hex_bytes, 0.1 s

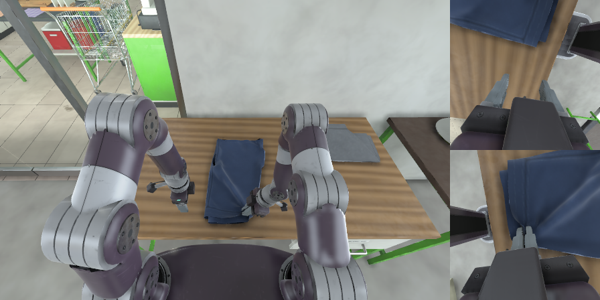R 86 805 315, -44 90 -1, 0 1 100, 7. L -149 713 323, 0 100 1, 1 1 -100, 66. Base. Head 0 52. Camera 1048, 0 79 62, 100 0 0

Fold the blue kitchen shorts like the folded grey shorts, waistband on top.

7D47FE7FE8018547F8EC28057FF7FF8008008004C7800800800800800
